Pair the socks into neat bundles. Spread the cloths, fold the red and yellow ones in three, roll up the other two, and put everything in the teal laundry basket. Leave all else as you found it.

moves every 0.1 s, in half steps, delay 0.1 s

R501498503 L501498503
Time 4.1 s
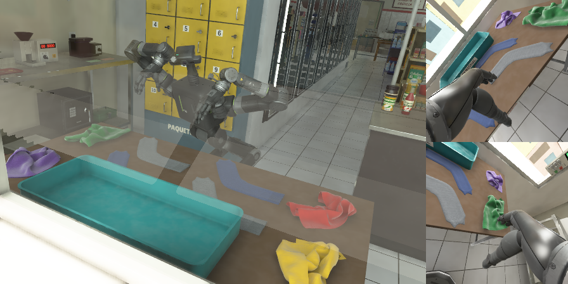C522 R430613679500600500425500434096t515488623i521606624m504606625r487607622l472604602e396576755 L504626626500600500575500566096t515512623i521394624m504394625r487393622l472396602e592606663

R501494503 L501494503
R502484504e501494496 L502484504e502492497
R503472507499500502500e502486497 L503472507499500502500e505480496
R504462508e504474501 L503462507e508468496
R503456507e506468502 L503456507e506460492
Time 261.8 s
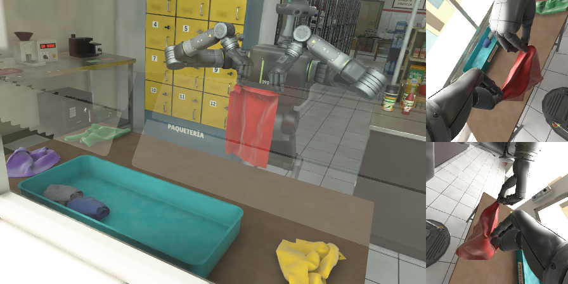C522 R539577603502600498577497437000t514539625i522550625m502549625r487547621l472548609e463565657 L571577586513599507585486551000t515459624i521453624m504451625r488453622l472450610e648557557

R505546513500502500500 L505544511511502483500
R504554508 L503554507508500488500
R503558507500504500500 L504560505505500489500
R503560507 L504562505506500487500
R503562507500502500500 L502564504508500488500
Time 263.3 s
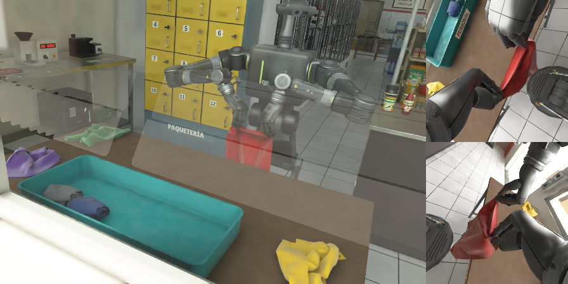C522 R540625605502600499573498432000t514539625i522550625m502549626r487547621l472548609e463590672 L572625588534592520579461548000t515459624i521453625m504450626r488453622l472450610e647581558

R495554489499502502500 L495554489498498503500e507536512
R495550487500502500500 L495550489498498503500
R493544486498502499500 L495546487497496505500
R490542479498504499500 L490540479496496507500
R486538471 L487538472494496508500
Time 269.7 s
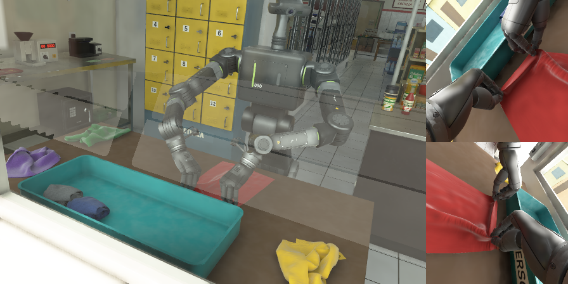C522 R494657519502600498569497428000t514539625i522550625m502549626r487547621l472548609e477597611 L527657502498600499576503565000t515459624i521453625m504450625r488453622l472450610e622597540

R500512500500480500500 L504510501500492500500
R500510500499482502500 L503508499500494500500
R502506501499486502500 L502506501498496499500
R501502503500490500500 L502504501498496499500
R501500503
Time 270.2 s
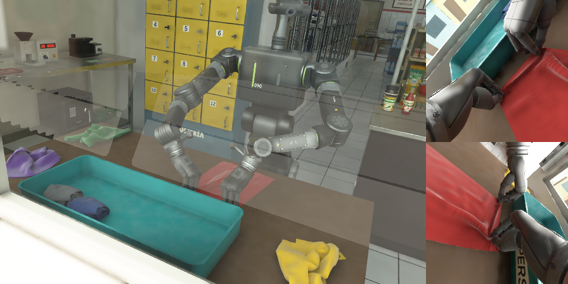C522 R494660519502600498580498440000t514539625i522550625m502549625r487547621l472548609e484596606 L528660501498600498572503569000t515459624i521453625m504450625r488453622l472450610e622599541

hold
L501498503
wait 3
R501500503 L502500501
R501504503 L502504501
R502508504 L502508501
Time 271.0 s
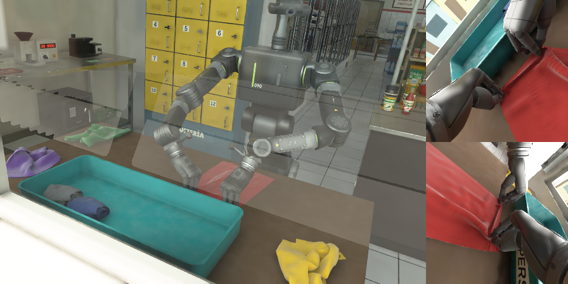C522 R494661519502600499581498442000t514539625i522550625m502549625r487547621l472548609e485596604 L528660501498600498572503570000t515459624i521453625m504450625r488453622l472450610e621599541

R499508504 L501510503
R499510504 L501510503
R501508503 L502510501
R502510504 L502510501
R501496503 L501498503
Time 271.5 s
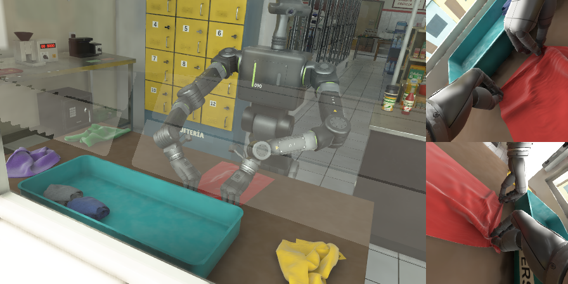C522 R494663519502600499581497442000t514539625i522550625m502549626r487547621l472548609e487597604 L528663501498600498572503570000t515459624i521453625m504451625r488453622l472450610e621600542

hold
L500498500
hold
hold
hold
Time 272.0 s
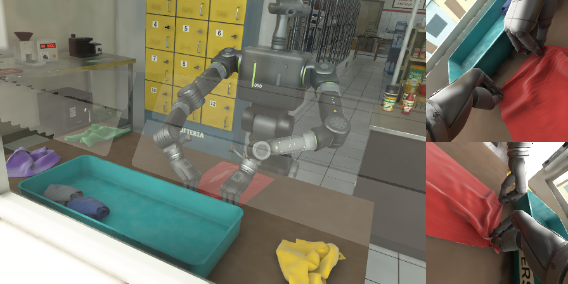C522 R494663519502600499581497442000t514539625i522550625m502549626r487547621l472548609e487597604 L528663501499600498572503570000t515459624i521453625m504450625r488453622l472451610e621600542

hold
L502500501
R501500503
hold
hold
R501500503 L501502503
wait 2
Rt506536481i496479490m503490495l500501500 Lt505468482i497519490r500499500
R499500504t504520490i498493496m502501498r499510502l498510502 Lt503479490i499508496m501502497r499493501l499495500
R497500505t502490500i500519502m500520501r499524502l497524502 Lt501501498i500491501m500489500r499483502l499486501
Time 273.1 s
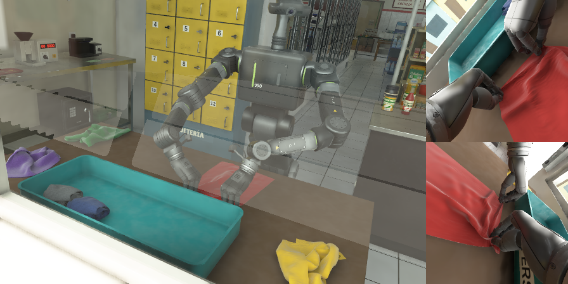C522 R494663519502600499581497442000t514539625i522550625m502549626r487547621l472549609e487596603 L528663501498600498572503570000t515459624i521453625m504450625r488453622l472450610e621600542

R494500506t501470500i499533500m501533500r499530501l500533500 Lt500516501i500482501m500487500r500482500l500478500
R493500507t502465501i499530500m501527500r500526499 L500500500t500519502i500482501m500483501r501488499l501484500
R496500507i499526497m502515499r502514498l501513498 Li499481500m500485500r501492499l501493499
R496502507t501485498i500510498m501506499r502508499l502506498 Lt500511501i499485499m501488500l501498499
R493500507i500502500r501503499 Lt499509500i499488499
